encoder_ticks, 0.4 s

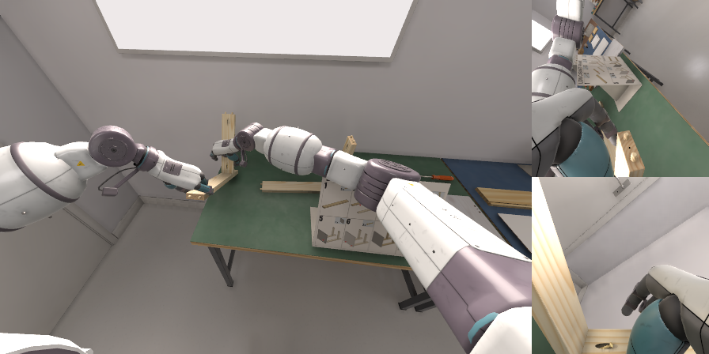R joints 75 13 -80 72 67 -37 -27, 790 214 951, 36 10 -93, 18 97 17, 50, tips 22 11 153, 22 109 154, 9 54 93. L joints 46 72 -42 127 -87 56 121, 511 237 1067, 36 -3 -93, 8 100 -1, 34, tips 22 -21 153, 22 -95 155, 8 -56 79. Torso joints 557. Base. Head 2 46. Camera 124 3 1539, 70 3 -72, 4 -100 0
2906,2192,1138,2872,2812,1631,1743,50,22,11,153,22,109,154,9,54,93,2570,2868,1572,3490,1058,2688,3430,34,22,-21,153,22,-95,155,8,-56,79,557,0,0,2048,2072,2571

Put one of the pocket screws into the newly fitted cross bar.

2905,2186,1105,2905,2564,1646,1847,29,24,25,134,24,92,135,9,54,92,2621,2836,1587,3466,1064,2734,3443,19,24,-49,147,26,-69,150,8,-56,79,557,0,0,2048,2072,2571
